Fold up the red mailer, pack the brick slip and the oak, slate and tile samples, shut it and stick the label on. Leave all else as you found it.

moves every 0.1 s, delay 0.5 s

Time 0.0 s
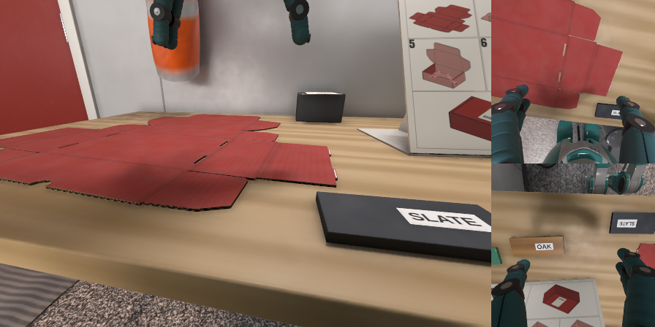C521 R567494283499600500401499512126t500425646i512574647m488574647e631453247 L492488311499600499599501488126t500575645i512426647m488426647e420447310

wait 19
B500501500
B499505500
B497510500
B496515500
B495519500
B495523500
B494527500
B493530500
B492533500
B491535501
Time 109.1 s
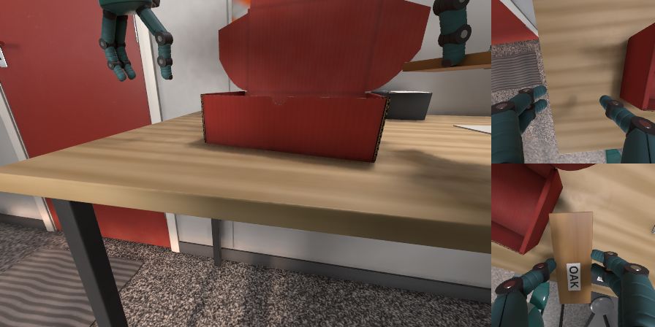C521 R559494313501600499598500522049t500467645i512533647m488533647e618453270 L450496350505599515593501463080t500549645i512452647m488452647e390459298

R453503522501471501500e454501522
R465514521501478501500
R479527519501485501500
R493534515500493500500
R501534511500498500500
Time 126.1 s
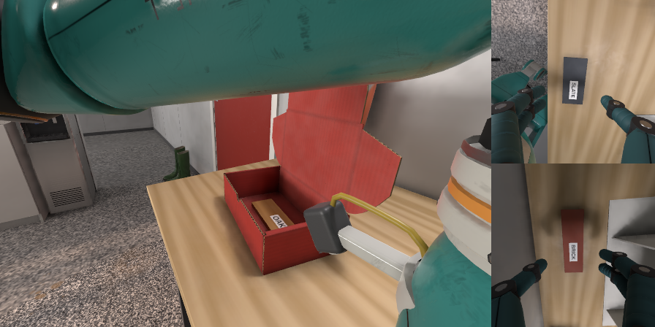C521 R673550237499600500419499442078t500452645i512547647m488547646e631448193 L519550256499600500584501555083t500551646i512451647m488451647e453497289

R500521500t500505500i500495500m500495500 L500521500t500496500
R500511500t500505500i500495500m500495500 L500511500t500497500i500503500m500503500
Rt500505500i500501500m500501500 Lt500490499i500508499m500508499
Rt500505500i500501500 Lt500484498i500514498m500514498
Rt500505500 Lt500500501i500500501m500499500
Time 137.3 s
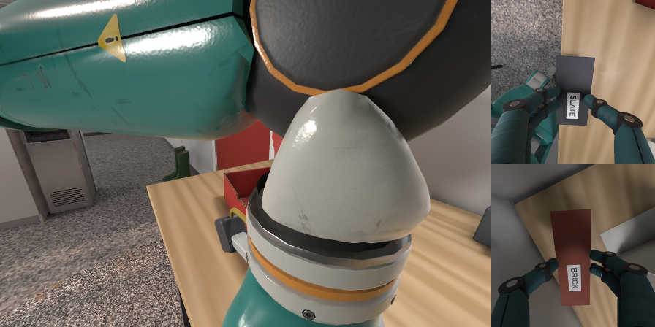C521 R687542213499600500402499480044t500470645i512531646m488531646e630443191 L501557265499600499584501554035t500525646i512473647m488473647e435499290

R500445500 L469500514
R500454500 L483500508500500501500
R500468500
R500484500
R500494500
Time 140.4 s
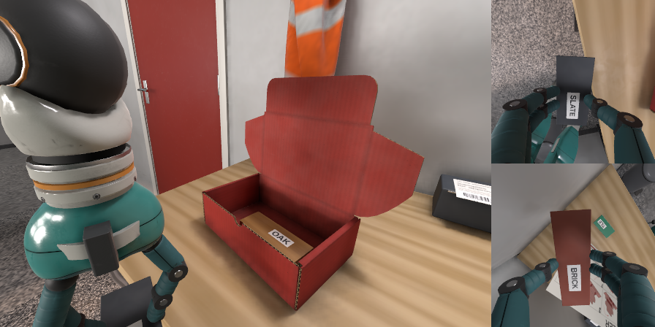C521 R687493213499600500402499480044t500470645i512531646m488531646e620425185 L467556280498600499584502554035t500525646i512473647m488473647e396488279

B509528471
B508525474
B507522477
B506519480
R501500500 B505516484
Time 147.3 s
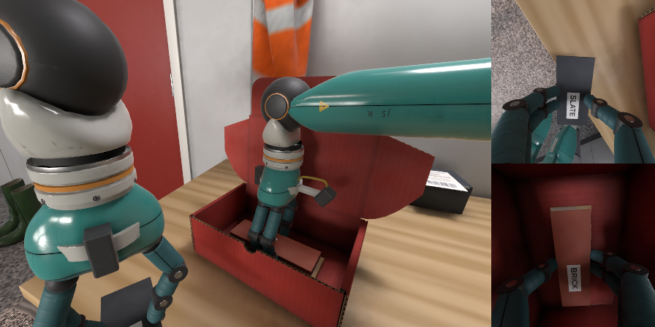C521 R510567320499600500442500419047t500468645i512532646m488532646e569500274 L467557280498600499584502554035t500525646i512473647m488473647e395489281

Rt500494500
hold
hold
R500498500
R500492500
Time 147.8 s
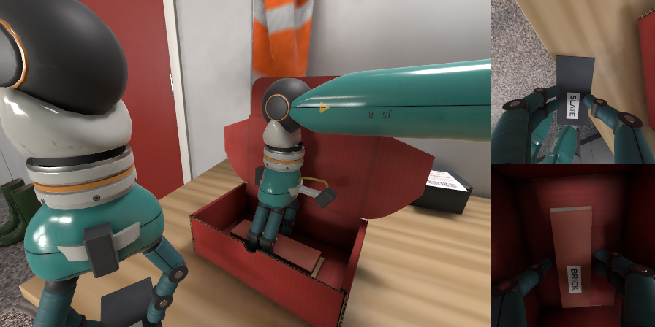C521 R510568320500600500442500419071t500455646i512543647m488543647e569501274 L467557280498600499584502554035t500525646i512473647m488473647e395488281

R499482499 L502498501
R497466495 L507491507500498500500
R497454489 L515484514500495500500
R506454480500499500500 L524475522501493500500
R519464473 L530470526501492500500
R536481469499498500500 L534470530500491499500
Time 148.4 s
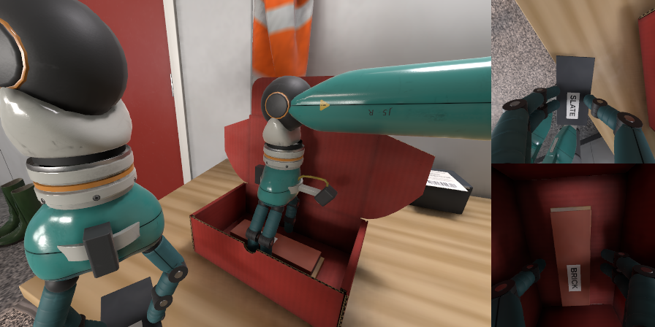C521 R510566320500600500442500419082t500450646i512549646m488549646e570500274 L467557280498600499584502554035t500525646i512473647m488473647e395488281

R548496467499497500500 L536475532500490499500
R552503465499497499500 L538483534501489499500
R552503465499498499500 L539492535501488499500
R551503466499498500500 L538502535501489500500
R552503466499497500500 L536510534501490500500
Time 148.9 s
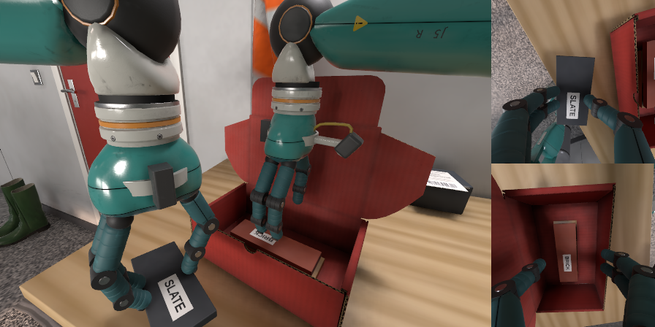C521 R511547314500600501443501418083t500450646i512549646m488549646e579491274 L475548288498600499580502560035t500525646i512473647m488473647e404485287

R551503466 L529520528501493499500
R550503466499498500500 L520529521501495499500
R551502465499497499500e538475448 L513533516
R552502466499497499500 L508532511
R552502468499498500500 L504527507
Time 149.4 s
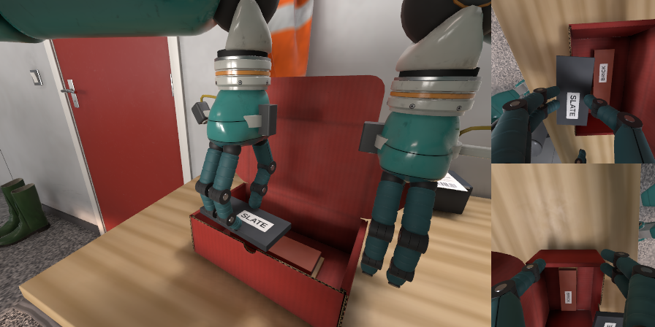C521 R540545294500600501446500416083t500450646i512549646m488549646e607491258 L498540308499600499564501577035t500525646i512473647m488473647e425482294

R553502470500498500500 L502520504
R554502471500497500500 L501514502
R554502473499497500500 L500509500
R556501476499498500500 L500504500
R557502478500498500500
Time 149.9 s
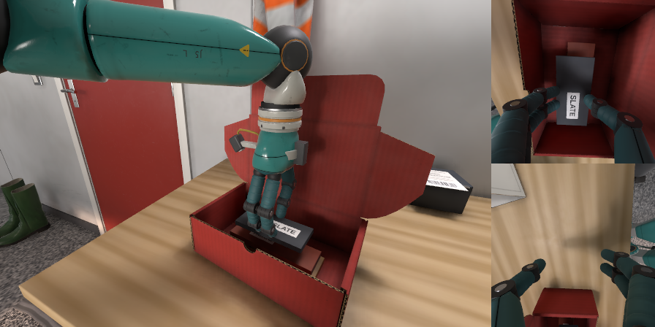C521 R569546275500600500451500413083t500450646i512549646m488549646e629479230 L508554319500600499558501582035t500525646i512473647m488473647e439489293

R557502479500497499500
R558502480500497499500
R557501482500498500500
R559501481500498500500
R559502481500497500500
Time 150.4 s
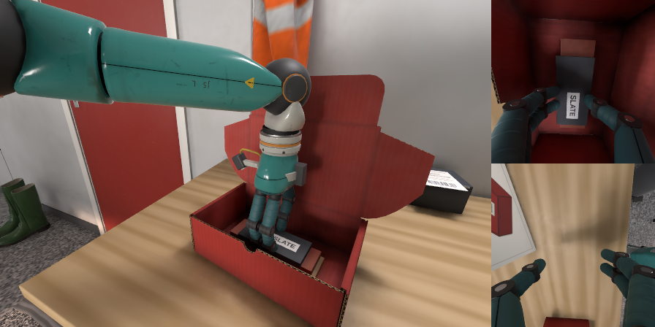C521 R599547259499600499454499411083t500450646i512549646m488549646e633455202 L509561320500600500558500582035t500525646i512473647m488473647e441493292

R558502481500497499500
R559502481500497499500
R558502481500497500500
R558502481500497500500
R555502482500497499500
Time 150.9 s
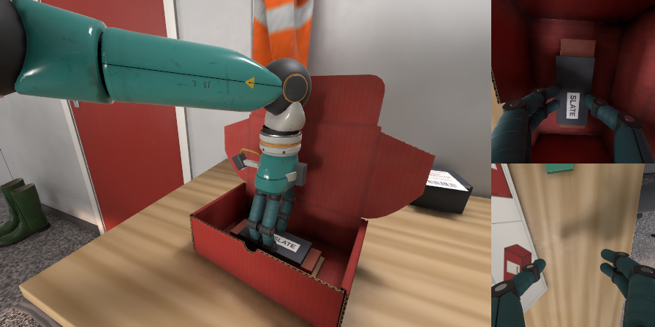C521 R631549248499600499458499409083t500450646i512549646m488549646e628440192 L509561320500600500558500582035t500525646i512473647m488473647e441492292

R545501485
R531501489
R515500495500499499500
hold
hold
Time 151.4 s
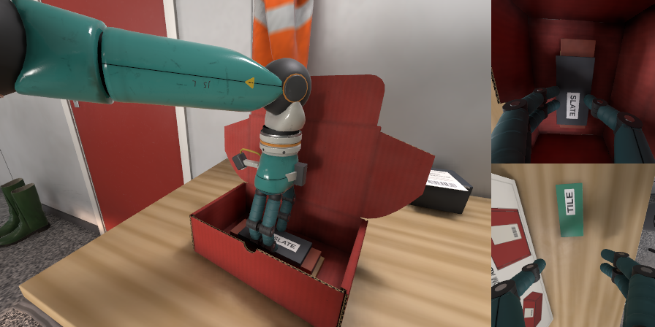C521 R663550238499600499463499407083t500450646i512549646m488549646e629442192 L509561320500600500558500582035t500525646i512473647m488473647e441492292

R500500500
hold
L500500500
hold
hold
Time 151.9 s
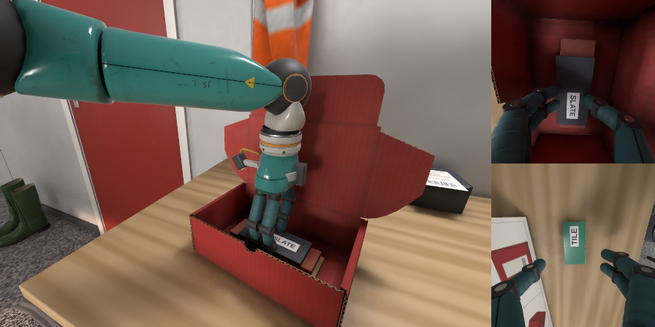C521 R678550233499600499465499406083t500450646i512549646m488549646e631447194 L509561320500600500558500582035t500525646i512473647m488473647e441492292

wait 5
R501515499500501500500t500503500i500498500m500498500
R502531498500502500500t500506500i500494500m500495500 L500499500t500480492i500517495m500517495
R502539498m500495500 L500495500t500500498i500500499m500500499
R502539498500501500500t500503500i500494500m500495500 L500487499t500519500i500484500m500484500
R501532498500501500500i500495500m500495500 L497473496t500524500i500479500m500479500
R501521499t500501500m500495500 L492463490t500522500i500481500m500481500
R500511500t500502500 L481463481t500510499i500491499m500491499
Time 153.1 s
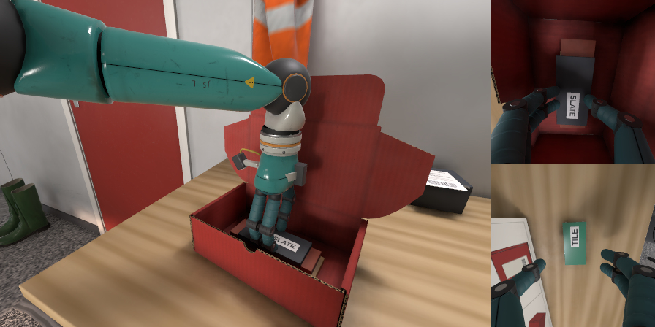C521 R678551233500600500465500406082t500450646i512549646m488549646e632449194 L509561320500600500558500582035t500525646i512473647m488473647e441492292

Rt500500499m500499500 L471472474
Rt500506499i500495500m500495500 L463485469
Rt500513498i500490499m500490499 L459496467
Rt500517498i500487499m500486499 L457501466
Rt500498501i500503501m500503501 L456501466
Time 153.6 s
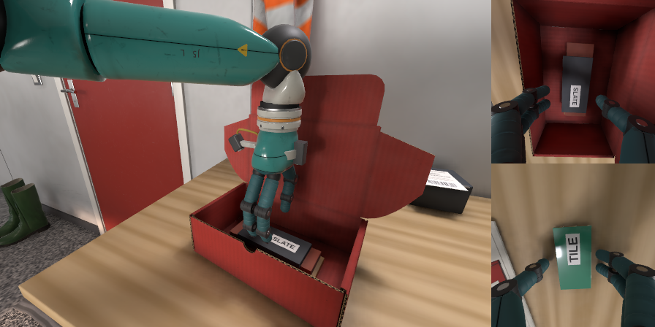C521 R679571232499600499462499407069t500455646i512541646m488541646e635461198 L507550318500600500558500582074t500546646i512455647m488455647e437487294

R500500500t500493501i500507501m500507501 L457501466
Rt500493501i500508500m500508500 L458501467
Rt500497500i500506500m500506500 L466501473
L476501481
Ri500501500 L488500490
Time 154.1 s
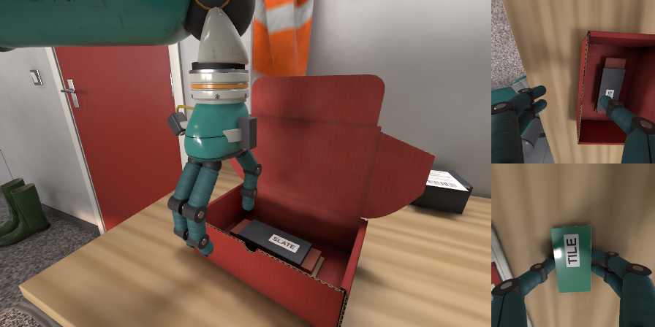C521 R679572232499600499463499407051t500466644i512534646m488534646e635462198 L488542301500600501558499582080t500549645i512452646m488452647e414484291

Rt500501500i500500501
Ri500499500m500501500
Rm500500501
Rt500504500i500496500m500496500
R500498500499500500500t500505500i500495500m500495500
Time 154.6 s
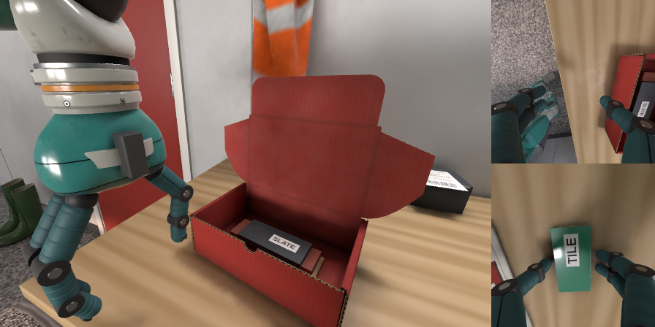C521 R679571232499600499462499407065t500459645i512541646m488541646e635462198 L468542286500600501558499582080t500549645i512452646m488452647e393482282

R501496500498500500500t500505500i500495500
R501496501t500505500i500495500m500495500
R500498500t500505500i500495500m500495500
Rt500505500i500495500m500495500
Rt500505500i500495500m500495500
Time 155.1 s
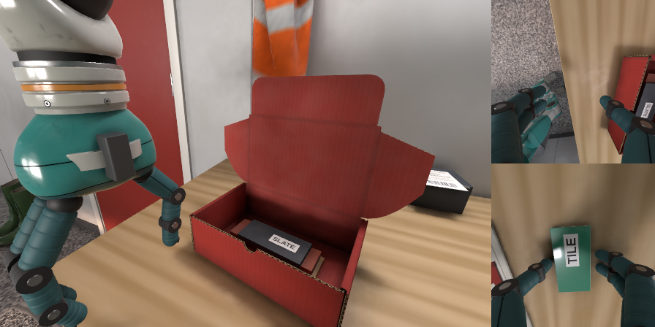C521 R678571232499600499462499407064t500460645i512540647m488542647e635462198 L467542285500600500558500582080t500549645i512452646m488452647e393482282

Rt500499500i500495500m500495500
Ri500495500m500495500
Ri500495500m500499500
Ri500495500m500501500
Ri500495500
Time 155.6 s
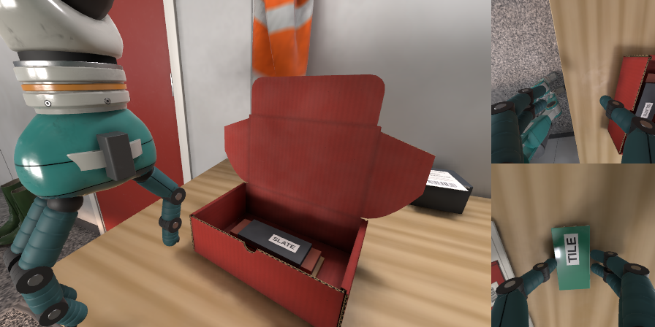C521 R679570232499600497462497407049t500468645i512533647m488534647e635461198 L467542285500600500558500582080t500549645i512452646m488452647e393482282

Ri500494500
hold
Ri500494500
Rt500501500i500498499m500499500
Rt500511498i500491497m500491498
Rt500521494i500483495m500484496 L500500500
Rt500526491i500478493m500480494
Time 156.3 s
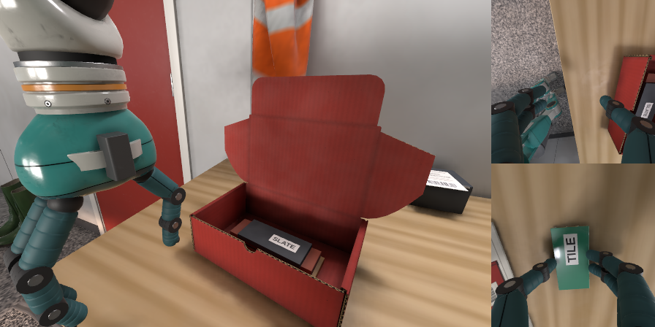C521 R679570231499600497462497407045t500467645i512527647m488531647e635461198 L467542285500600500558500582080t500549645i512452646m488452647e393482282

R500501501500500501500
hold
hold
R500497500
R499491501
R496478501500499500500
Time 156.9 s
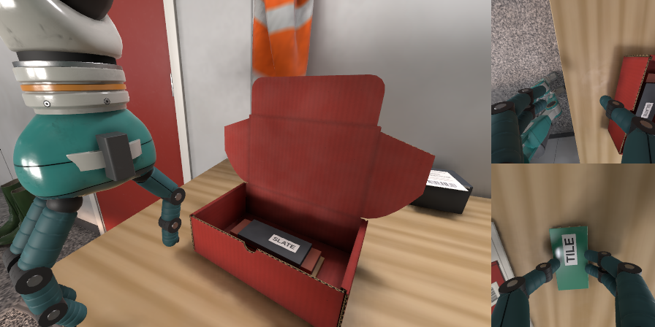C521 R679570231499600497462497407036t500472645i512525647m488525646e635461198 L467542285500600500558500582080t500549645i512452646m488452647e393482282

R490468503500495500500
R474471510500487500500
R456481517500480501500
R447488520500476501500
R446490520501475501500
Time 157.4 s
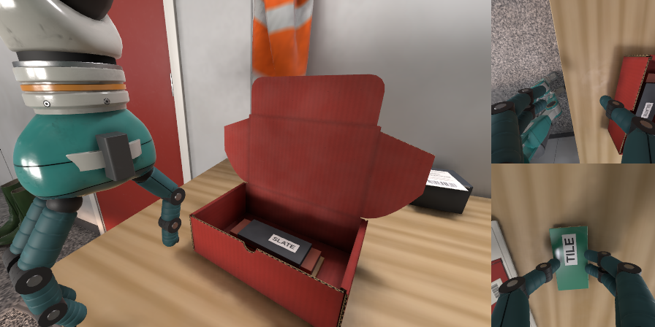C521 R678567232498600497463497407036t500472645i512525647m488525646e634460198 L467542285500600500558500582080t500549645i512452646m488452647e393482282

R446490520501475501500
R446490521500475501500
R446490521500475501500
R445490521500475501500
R446490520500475501500
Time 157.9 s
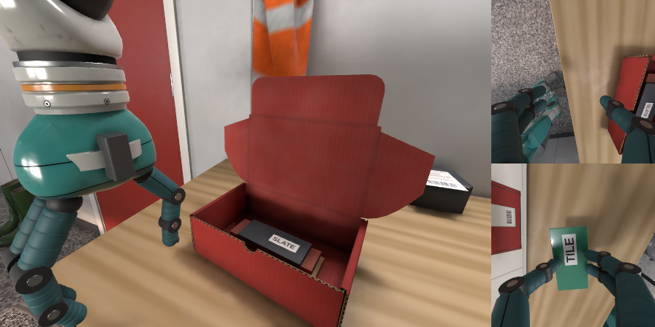C521 R658555239499600497495497400036t500472645i512524647m488525646e631446194 L467542285500600500558500582080t500549645i512452646m488452647e393482282

R446491520501475501500
R446491521501475501500
R446490520500475501500
R446490520500475501500
R447491520500475500500e507535531
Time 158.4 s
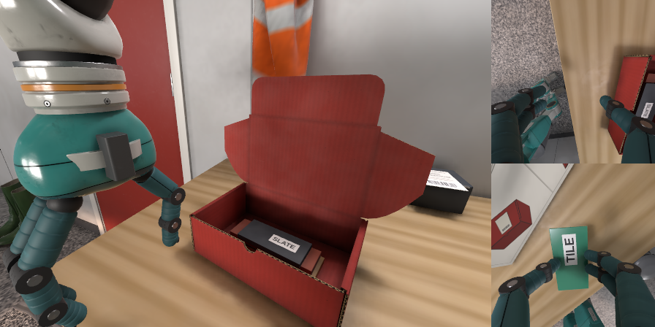C521 R628549251499600498542498409036t500472645i512524647m488525646e629442194 L467542285500600500558500582080t500549645i512452646m488452647e393482282

R446490521500475500500e504536538
R446490521500475501500e498536545
R446491520500475501500
R446491521500475501500
R447490522501475501500
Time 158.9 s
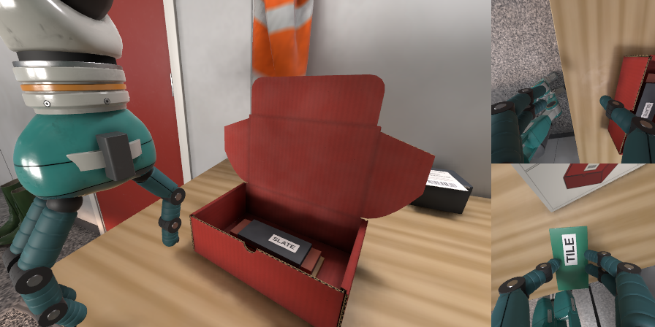C521 R598544262499600498579500439036t500472645i512524647m488525646e633454201 L467542285500600500558500582080t500549645i512452646m488452647e393482282

R447492523501475500500
R448494524500475500500
R449497527500475501500
R449499530501475501500
R450501531501475500500
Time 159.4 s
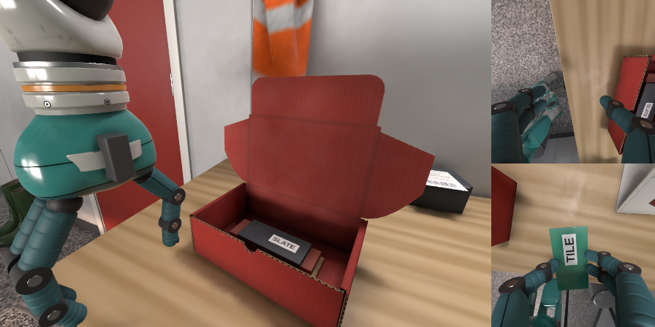C521 R568538274499600499599500484036t500472645i512524647m488525646e630474227 L467542285500600500558500582080t500549645i512452646m488452647e393482282

R451503534501475500500
R455506535501476500500
R456508537501476501500
R456510538501475501500
R461514537501477500500
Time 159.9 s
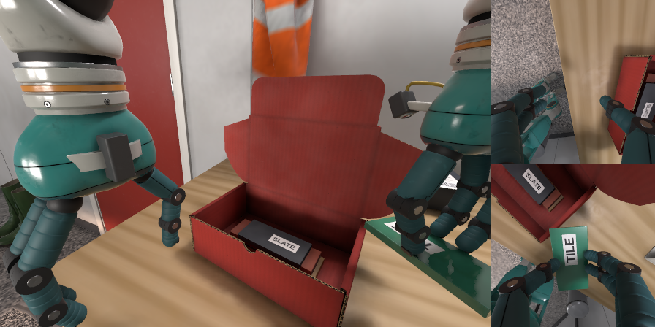C521 R539536289500600499595500532036t500472645i512524647m488525646e611485256 L467542285500600500558500582080t500549645i512452646m488452647e393482282

R468519534501481500500
R483528527501488501500
R499535518501495501500
R507533512
R508526509 L500500500
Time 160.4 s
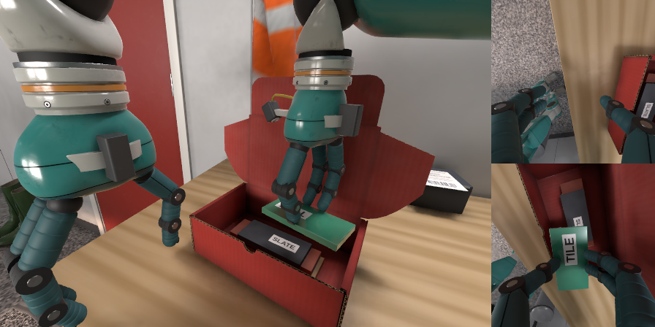C521 R514541308500600500570500572036t500472645i512524647m488525646e584487274 L467542285500600500558500582080t500549645i512452646m488452647e393482282

R504516505
R501510501
R500505500
hold
hold
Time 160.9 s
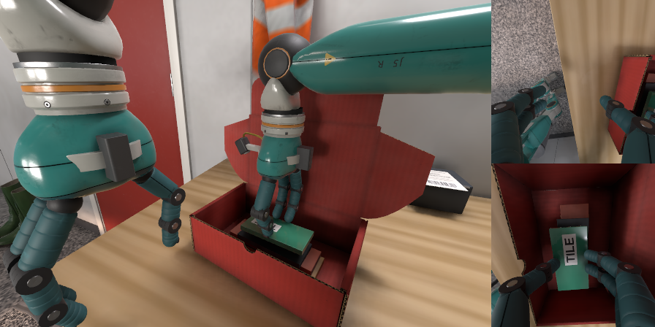C521 R509556319500600500558500582036t500472645i512524647m488525646e571492276 L467542285500600500558500582080t500549645i512452646m488452647e393482282

Rt500519493i500483494m500487496
Rt500504499i500499499m500501500
Rt500486501i500517500m500517501
Rt500479501i500523500m500523501
Rt500477501i500523500
Ri500512500
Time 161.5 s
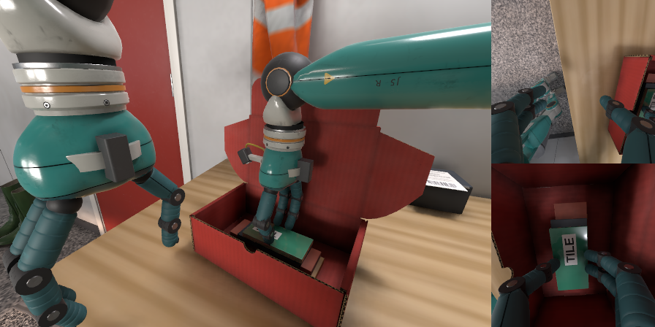C521 R510560320500600501558500582036t500472645i512524647m488525646e571494276 L467543285500600500558500582080t500549645i512452646m488452647e393482282

Rt500496500i500504500
Rt500501500
R500496500
R500490500
R498478496
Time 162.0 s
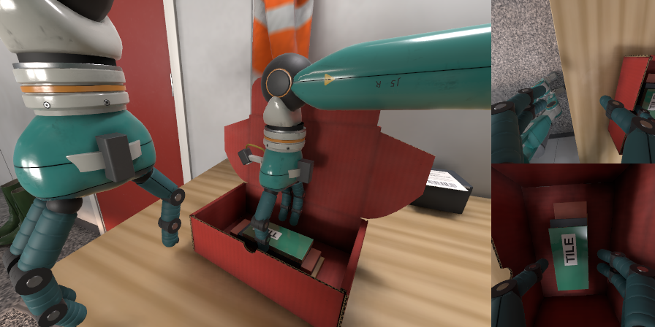C521 R510560320500600500558500582078t500451646i512546647m488546647e571494276 L467543285500600500558500582080t500549645i512452646m488452647e393482282

R495464490
R499457480
R512460470
R524465464
R532470463
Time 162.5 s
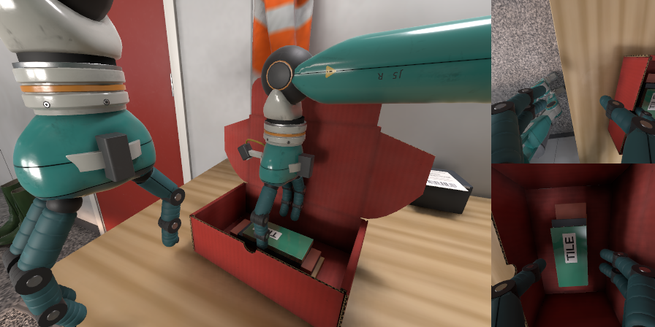C521 R510557320500600500558500581081t500450646i512548647m488548647e571493276 L467543285500600500558500582080t500549645i512452646m488452647e393482282

R537473464
R541474469
R545473475
R548472483
R550472490
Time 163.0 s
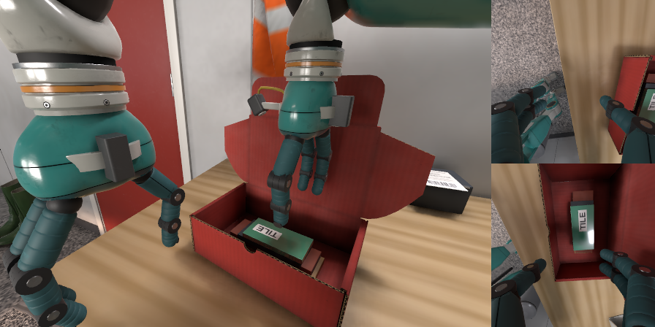C521 R516536306500600501558499582081t500450646i512548647m488548647e582484275 L467543285500600500558500582080t500549645i512452646m488452647e393482282

R552473495499500499500
R546477497
R535482499
R522488500
R510495500
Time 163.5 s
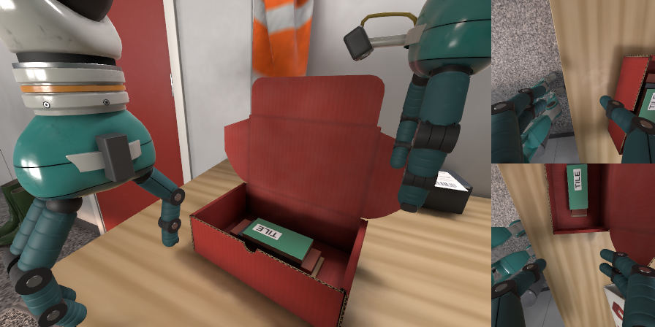C521 R537522293499600501558500581081t500450646i512548647m488548647e606475262 L467543285500600500558500582080t500549645i512452646m488452647e393482282

hold
hold
hold
B499503496
B497508488
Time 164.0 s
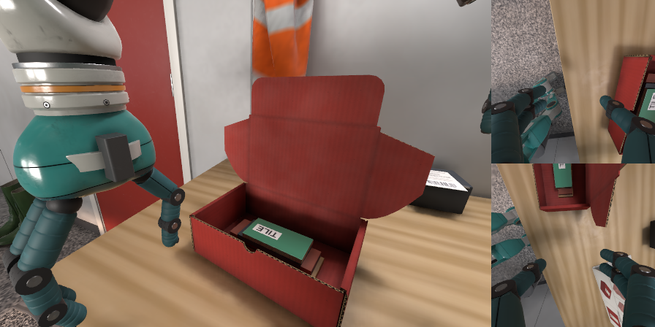C521 R559511291500600500558500581081t500450646i512548647m488548647e619468248 L467543285500600500558500582080t500549645i512452646m488452647e393482282

B495513479
B494519471
B492524465
B491527459
R499500500 B490531453
B490534449
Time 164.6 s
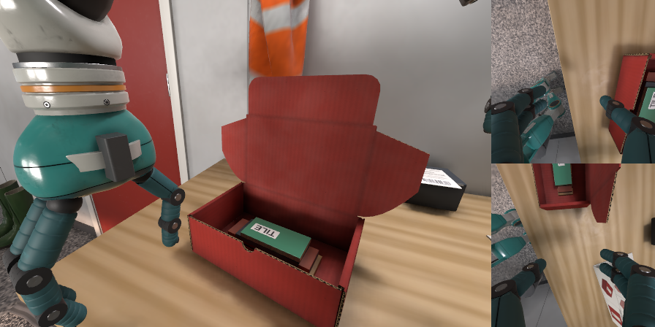C521 R559511291500600500558500581081t500450646i512548647m488548647e619468249 L467542285500600500558500582080t500549645i512452646m488452647e392482281

B489535447
B489536445
B489536445
B489535447
B490533450
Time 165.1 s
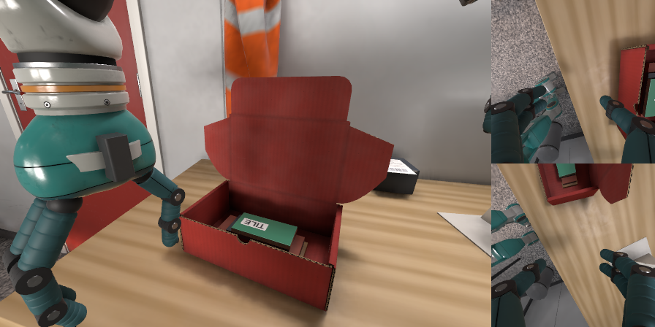C521 R559511291500600500558500581081t500450646i512548647m488548647e620468251 L467542285500600500558500582080t500549645i512452646m488452647e393482280

B491530454
B491527458
B492523464
B494519472
B496513480
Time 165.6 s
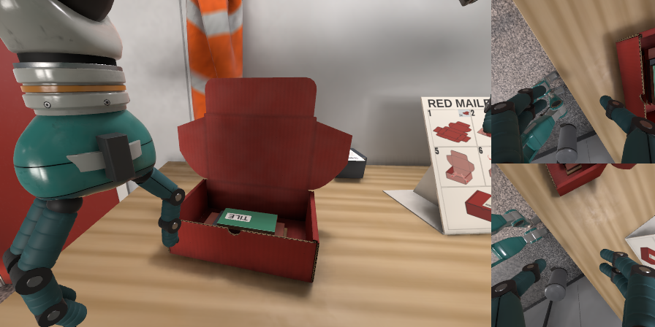C521 R559511291500600500558500581081t500450646i512548647m488548647e620468251 L467543285500600500558500582080t500549645i512452646m488452647e393482280

B497507488
hold
hold
hold
hold
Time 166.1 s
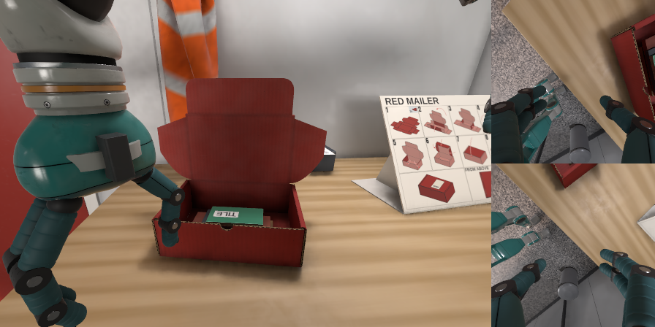C520 R559511291500600500558500581081t500450646i512548647m488548647e620468249 L467543285500600500558500582080t500549645i512452646m488452647e393482281

hold
hold
hold
R496498512501498502500t500506500i500495500m500494500 L491493506500507499500t500493500i500506500m500506500
R490495527502495504500t500502500i500499500m500499500 L481485513501515498500i500511500m500511500
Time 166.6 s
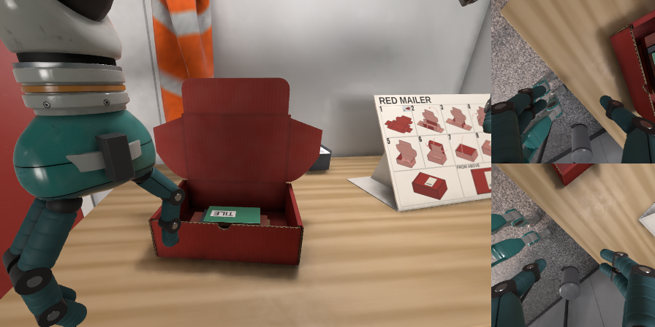C521 R559511291500600500558500581081t500450646i512548647m488548647e619468248 L467543285500600500558500582080t500549645i512452646m488452647e393482282

R484491542504491505500t500507500i500495500m500495500 L470477520502524497500i500505500m500505500
R480490553505489507500t500501500i500497500 L463472524503531497500t500495500i500505500m500505500
R478490557506489508500t500508500i500496500m500495500 L460469527503533497500t500495500i500504500m500503500
R479491558507489507500t500504500i500495500m500495500 L461470528504533497500t500498500i500502500
R479494559507489507500t500504500i500495500m500495500 L465474528505534497500t500490499i500509499m500509499
R479500559508489507500t500502500i500495500m500496500 L469478529505534497500t500496500i500503500m500503500
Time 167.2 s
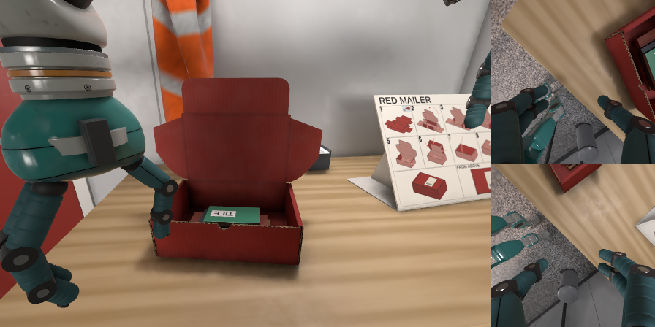C521 R557510297497600501555501583075t500454646i512546647m488545647e617468251 L463539288501600501566499575070t500544645i512457646m488457647e388479279

R479512557508489506500t500510498i500494499m500493499 L473483531505534498500t500500501i500499500m500499500
R481522552508490506500t500501500i500498500m500499500 L476486532506534498500t500504501i500497501
R486525541507493504500 L480489532507534498500
R491520527505495503500i500501500 L482492532508533498500i500499500m500499500
R496511514 L485495533509533499500
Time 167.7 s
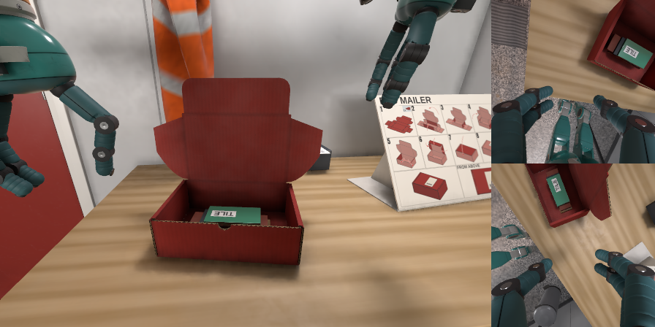C521 R545505328482598509536498593063t500460646i512540647m488539647e600470266 L443523302510599504597490523057t500538645i512463646m488464646e372466263

R499505505 L487497534509534499500
L490498535509533499500e509505512
L491499536510533499500
L494500536511533499500
L498501536511532499500
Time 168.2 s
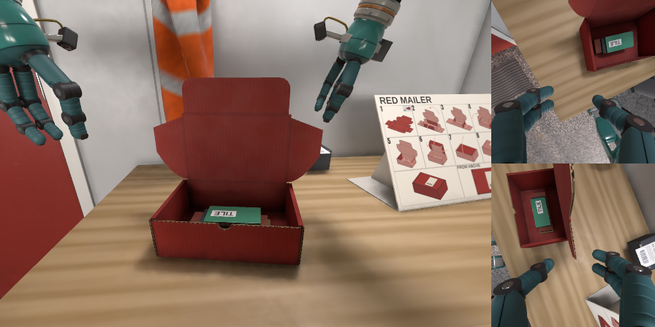C521 R535515352471594515521491597057t500462646i512537647m488537647e583474276 L430516320518598506590486460058t500538646i512463647m488463646e370464260

L506500538511532500500
L517500539511530500500
L534500533509520500500
L546500524505510501500
L543499515
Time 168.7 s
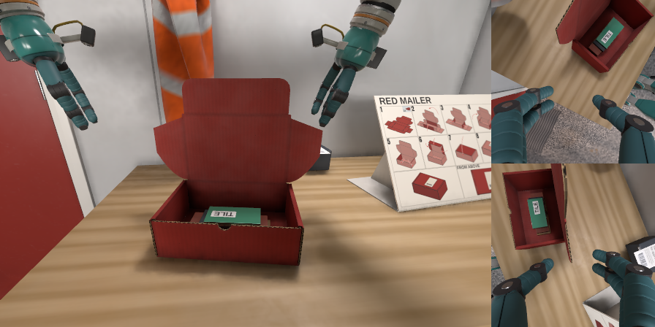C521 R535516353470594516521490597058t500462646i512537647m488537647e582474276 L425515339527596509548495412058t500538646i512463647m488463646e376469268

L532499509
L517500504501500500500
hold
L500500500
hold
